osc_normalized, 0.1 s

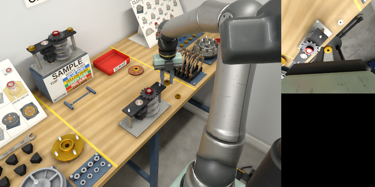R 390 -248 169, -9 8 -99, -67 -74 0, 26. Base. Camera -32 361 816, 49 -52 -70, -75 -66 -3

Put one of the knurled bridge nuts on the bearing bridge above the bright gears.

[0.037, -0.005, 0.023, 0.001, 0.002, 0.168, 0.72, 0.000, 0.000, 0.000]
